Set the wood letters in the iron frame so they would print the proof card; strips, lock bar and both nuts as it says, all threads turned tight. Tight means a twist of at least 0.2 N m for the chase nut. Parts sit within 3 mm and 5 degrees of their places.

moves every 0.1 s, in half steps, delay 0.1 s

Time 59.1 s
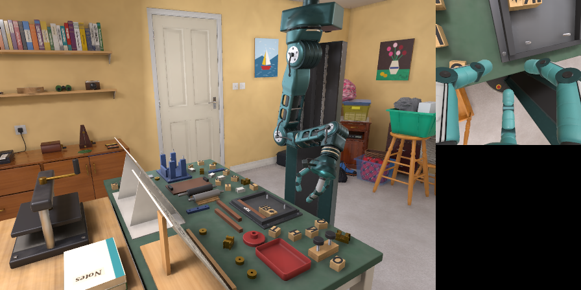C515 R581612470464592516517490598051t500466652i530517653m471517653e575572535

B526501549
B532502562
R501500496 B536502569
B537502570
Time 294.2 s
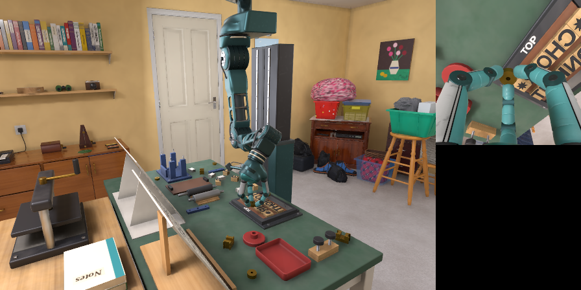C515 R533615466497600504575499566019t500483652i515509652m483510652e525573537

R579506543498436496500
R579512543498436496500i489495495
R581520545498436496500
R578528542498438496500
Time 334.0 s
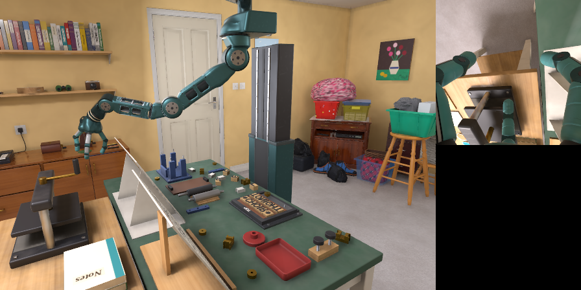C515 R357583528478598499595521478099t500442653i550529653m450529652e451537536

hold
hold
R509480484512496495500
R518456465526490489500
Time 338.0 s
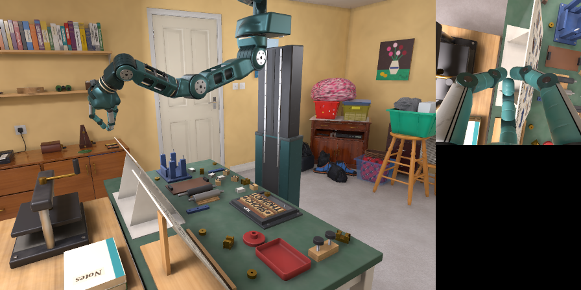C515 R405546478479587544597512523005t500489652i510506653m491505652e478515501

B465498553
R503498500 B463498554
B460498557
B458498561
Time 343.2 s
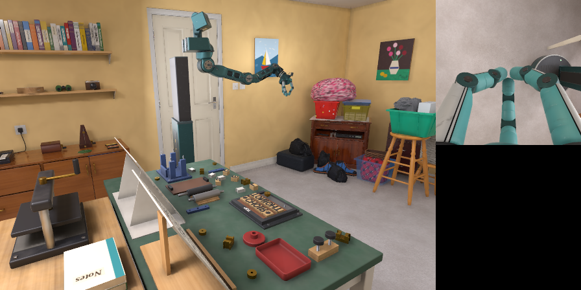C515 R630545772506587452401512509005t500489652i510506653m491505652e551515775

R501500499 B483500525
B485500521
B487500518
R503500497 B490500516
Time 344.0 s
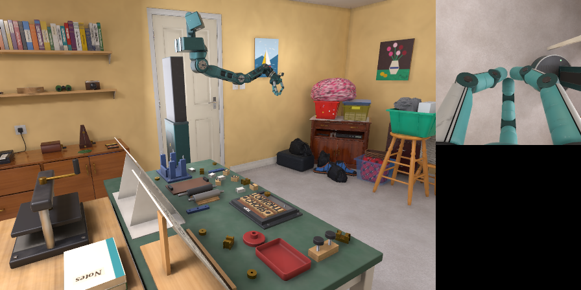C515 R618545783511587453401512501005t500489652i510506653m491505652e539515780

hold
B499500500
B495500500
R499498499 B488500501
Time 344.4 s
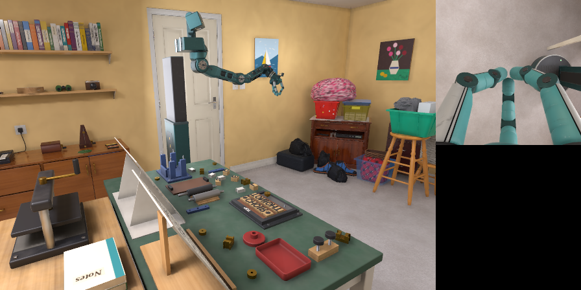C515 R618546783510587453401512501005t500489652i510506653m491505652e539515780

B481500502
B474500501
B467500501
B461500502
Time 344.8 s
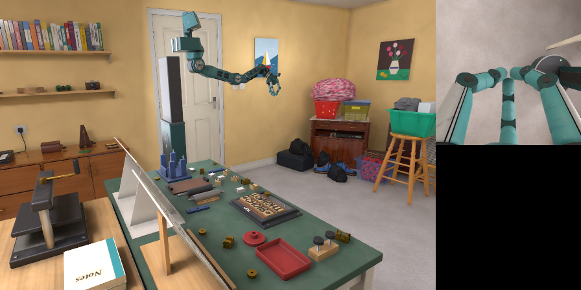C515 R610546781511587453401512500005t500489652i510506653m491505652e532515777

B455500503
B449500505
B444500506
B440500507
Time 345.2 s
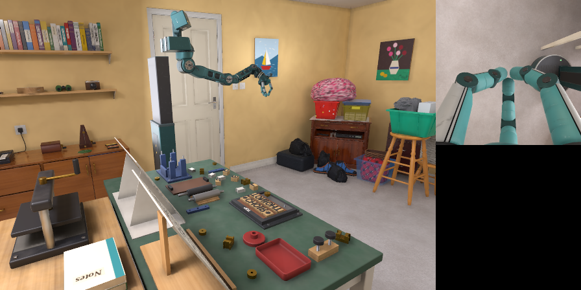C515 R592546774511587453401512498005t500489652i510506653m491505652e515515770

B436500507
B432500509
B429500509
B427500510
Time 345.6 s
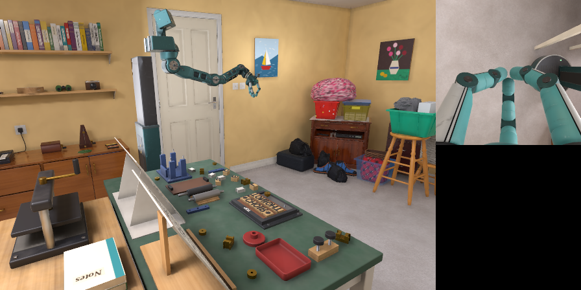C515 R566545765513587453401512496005t500489652i510506653m491505652e491515759

B425499510
B426499511
B425499509
B426500508
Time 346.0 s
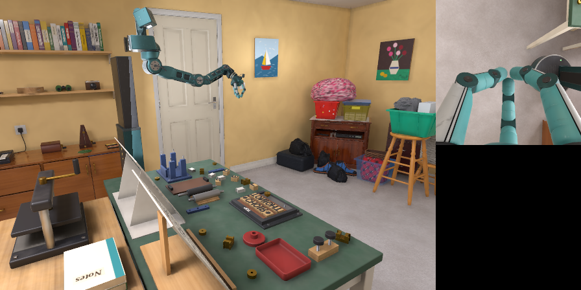C515 R533545753514587454401512493005t500489652i510506653m491505652e455515743

B428500508
B430499509
B432499510
B435500508
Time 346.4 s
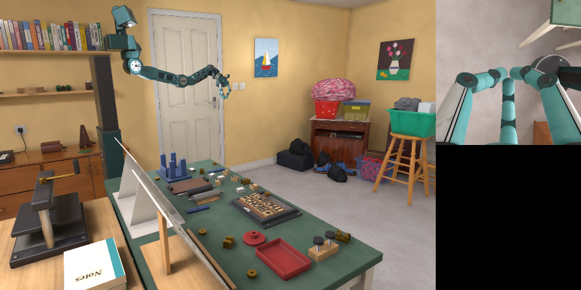C515 R509545742515587454401512490005t500489652i510506653m491505652e434515732

B439500506
B444500508
B449500507
B454500506
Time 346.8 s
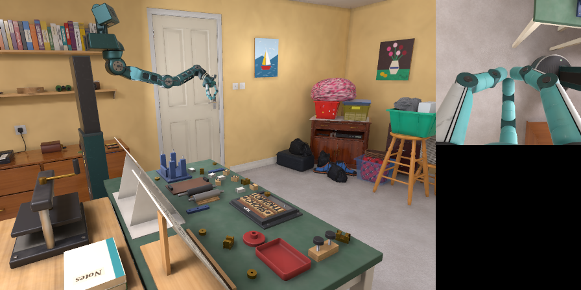C515 R484545731516587454401512488005t500489652i510506653m491505652e406515718

B460500506
B467500505
B474500503
B480500502
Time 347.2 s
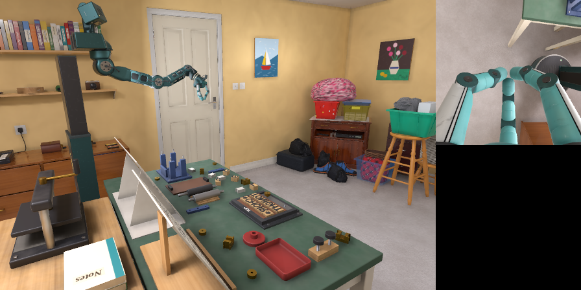C515 R472545725517587455402513487005t500489652i510506653m491505652e395515712

B487500502
hold
hold
hold
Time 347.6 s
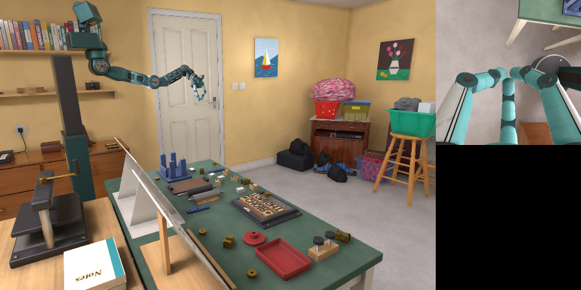C515 R468545723517587455402512487005t500489652i510506653m491505652e390515709

hold
hold
hold
hold
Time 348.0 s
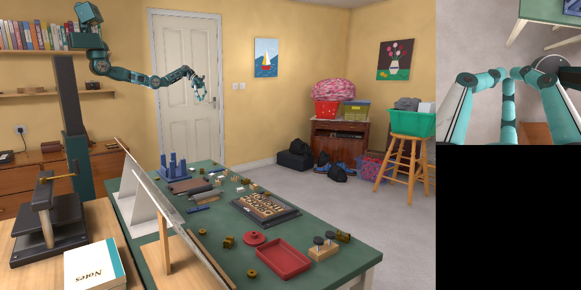C515 R468545724517587455402512487005t500489652i510506653m491505652e390515709

hold
hold
hold
B500500496
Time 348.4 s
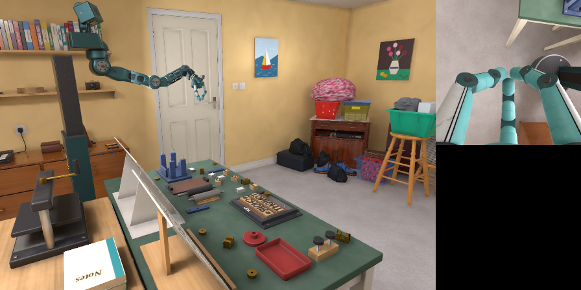C515 R468545724517587455402512487005t500489652i510506653m491505652e390515709

B500500490
B499500481
B499500472
R503500497 B499500464
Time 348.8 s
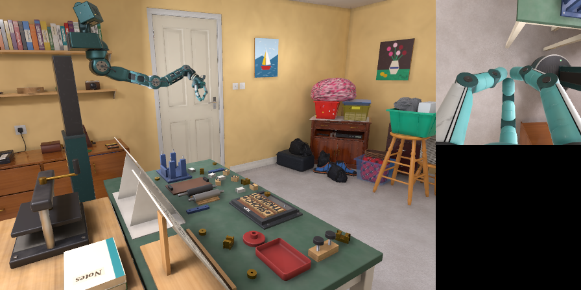C515 R471545716515587454401512492005t500489652i510506653m491505652e393515705

B499500456
R501500496 B499500450
B499500443
B499500437
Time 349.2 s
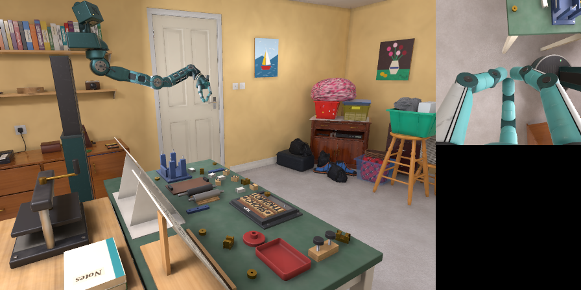C515 R478545695509587452401512504005t500489652i510506653m491505652e398515696

B498500431
B498500427
B498500423
R500498497 B498500420
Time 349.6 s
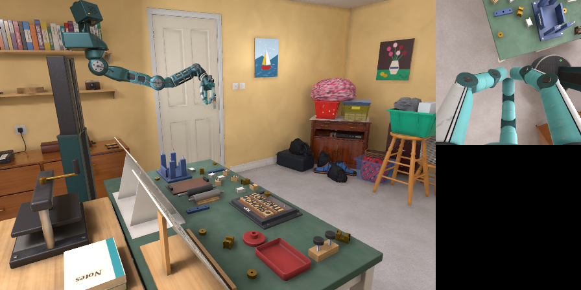C515 R484545654498587452404512527005t500489652i510506653m491505652e407515671

B498500417
B498500415
B498500414
B498500414
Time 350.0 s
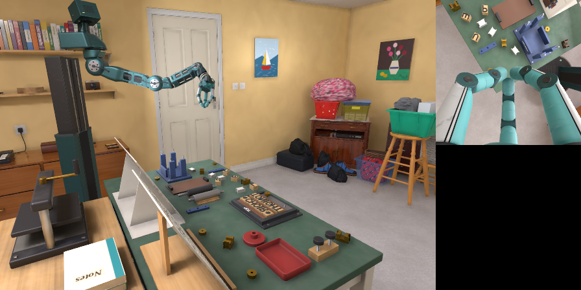C515 R479545610486587454414512549005t500489652i510506653m491505652e408515646

B498500415
B498500416
B498500419
B498500423
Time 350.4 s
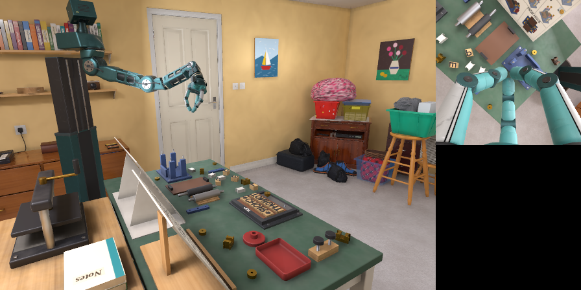C515 R466545574476587458426512567005t500489652i510506653m491505652e406515627

B498500426
B498500431
B499500438
R500500503 B499500444
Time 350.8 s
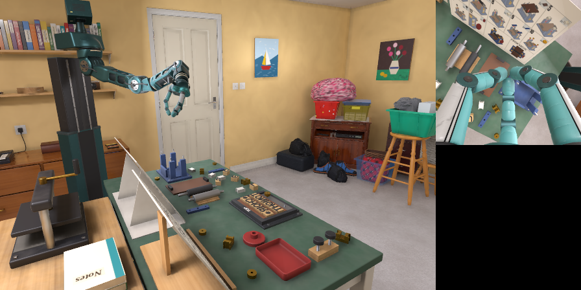C515 R444545539467588465444512582005t500489652i510506653m491505652e396515602

B499500450
R503500503 B499500457
B499500465
B499500473
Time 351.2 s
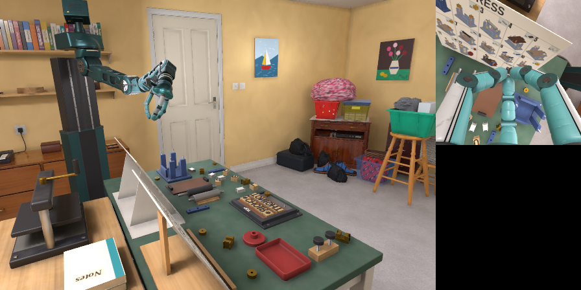C515 R430545524463587469454512588005t500489652i510506653m491505652e391515593

B499500481
R501500501 B500500490
R503500503
hold
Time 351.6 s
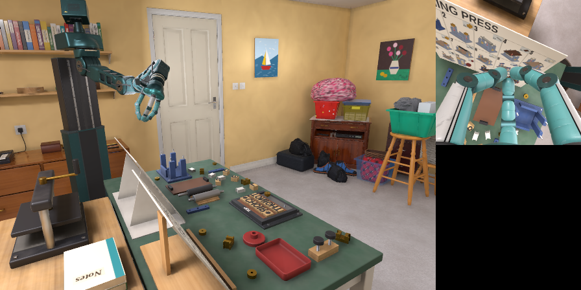C515 R424545518462588470458512590005t500489652i510506653m491505652e387515588

hold
hold
hold
hold
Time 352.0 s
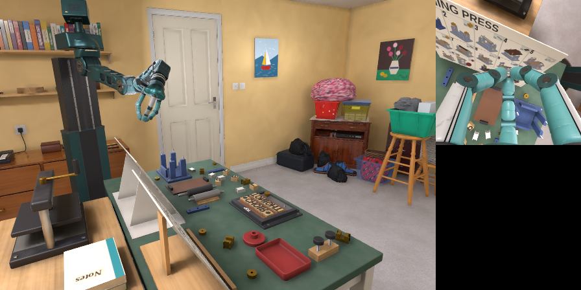C515 R424545518462587470458512590005t500489652i510506653m491505652e387515588

R500508500e500510500
R500526500e500526500
R500542500e500540500
R500548500e500544500
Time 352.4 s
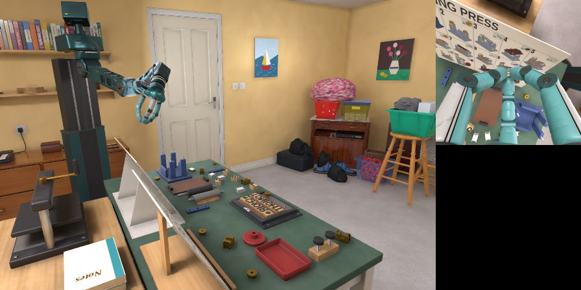C515 R424549518462587470458512590005t500489652i510506653m491505652e387517588

R500546500e500544500
R500536500e500538500
R500520500e501524499
hold
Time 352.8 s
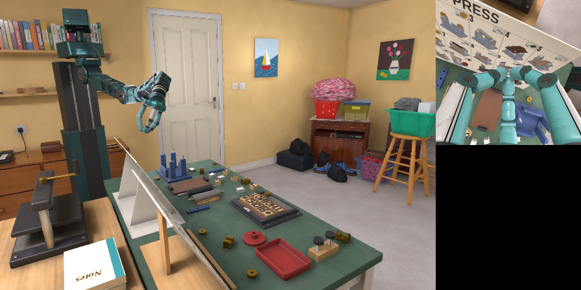C515 R424558518462587470458512590005t500489652i510506653m491505652e387526588

hold
hold
hold
R489504509502508489500
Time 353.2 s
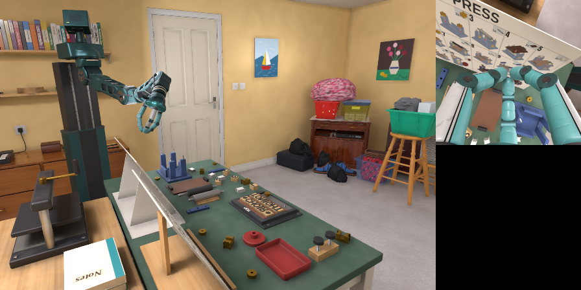C515 R424558518462587470458512590005t500489652i510506653m491505652e387527588

R477506517506518476500
R462508528508528464500
R453510535510534455500
R447514541511536451500
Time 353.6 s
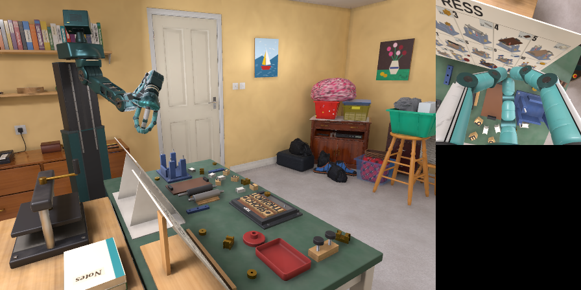C515 R418560524480596480479516596005t500489652i510506653m491505652e381540588

R446514543511536448500
R447514544511536448500
R447514544510536450500
R445516544511536451500
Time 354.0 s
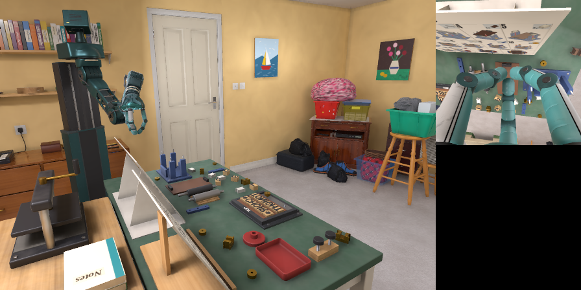C515 R409562532510599487506513599005t500489652i510506653m491505652e372552589

R443518546510536450500
R446520546510538450500
R448524547510538450500
R450534544513540452500
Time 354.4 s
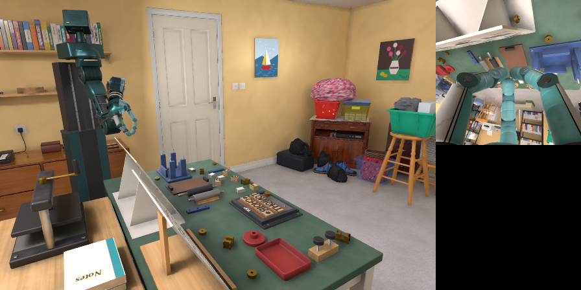C515 R397566543546588485537497593005t500489652i510506653m491505652e354570597

R454542540517540456500
R461550529526540459500
R469554520532538461500
R475558510536538465500
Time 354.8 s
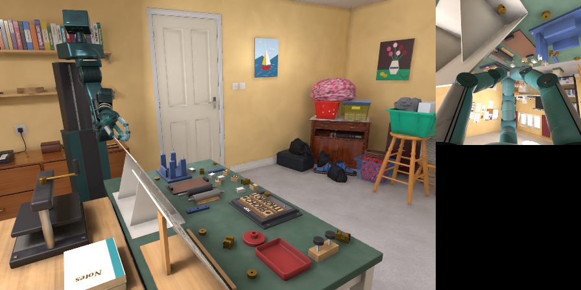C515 R390575550564575481556472578005t500489652i510506653m491505652e342578605

R480560504541538469500
R486562501541538472500
R492560501541540475500
R497558497541542478500
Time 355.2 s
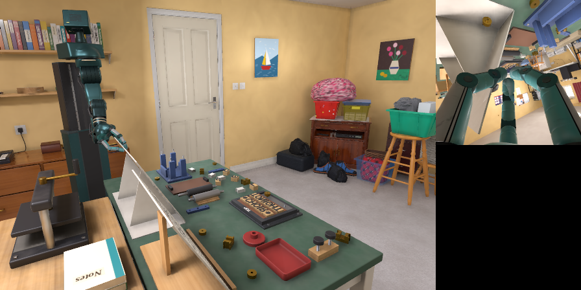C515 R387589551575563481564437544005t500489652i510506653m491505652e332584614

R502556494543542479500
R505552491543542479500
R506548490543540479500
R508546488544540480500
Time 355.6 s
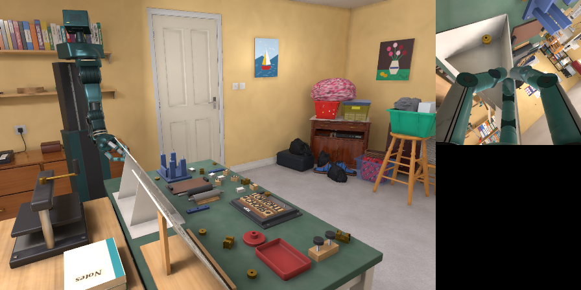C515 R388600549579557476559419502005t500489652i510506653m491505652e329584616

R511544488547538480500
R510538485547536480500
R510534485547536480500
R509534487548534479500
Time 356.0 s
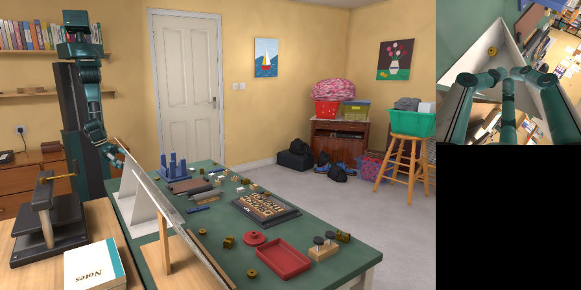C515 R390607546580554474544418464005t500489652i510506653m491505652e329584614

R509536490548532476500
R512534489546530472500
R515532489543528466500
R515530489539528459500
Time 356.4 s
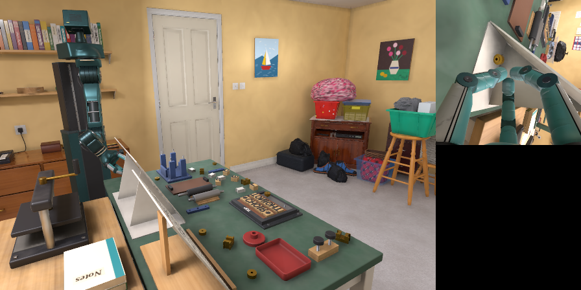C515 R392614544584548473517431430005t500489652i510506653m491505652e329583610

R512528492534528458500
R507524493528526466500
R502518491521520476500
R500510494512512487500
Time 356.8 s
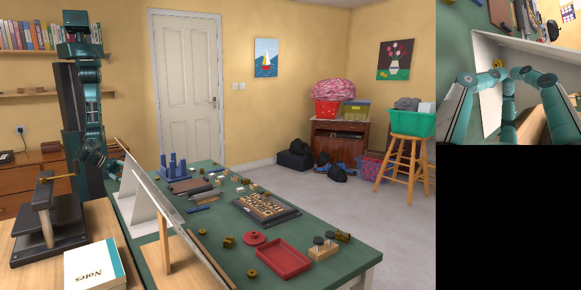C515 R395620541588531465483451415005t500489652i510506653m491505652e326583610

hold
hold
hold
R515504498503498497500
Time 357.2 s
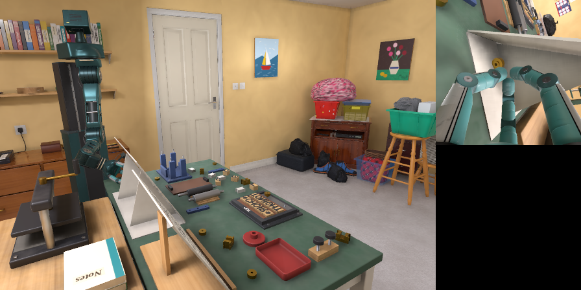C515 R395620541588529463480452414005t500489652i510506653m491505652e326583611

R532508494505498494500
R539508492507498493500
R538510494507498493500
R537510495507496493500
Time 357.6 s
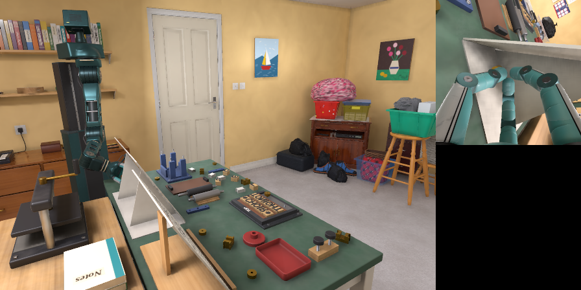C515 R402622540590526466479457412005t500489652i510506653m491505652e329581605

R535508494507498493500
R528506490504498496500
R520506486
R512506489
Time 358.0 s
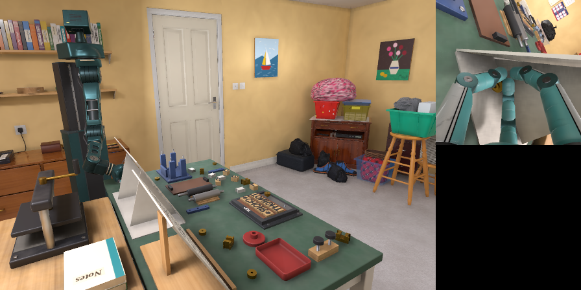C515 R408623538592524468479460411005t500489652i510506653m491505652e333578598

R507508493
R503508497
R500504500
R497504503
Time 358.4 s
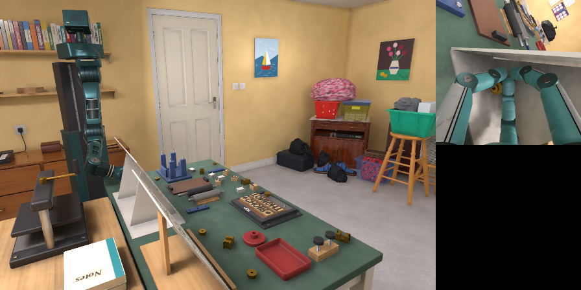C515 R409624537592524468479460411005t500489652i510506653m491505652e334576596

R495504506
R492502509m499501501
R491502510m498501501
R492502509
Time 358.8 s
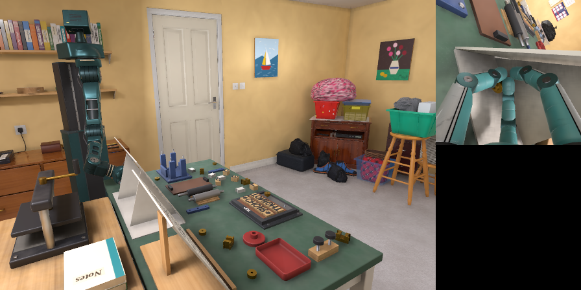C515 R408625538592524468479460411004t500489652i510506653m492505652e333578598

R492504509m497502501
R492502509
R492500509m496502502
R488496513
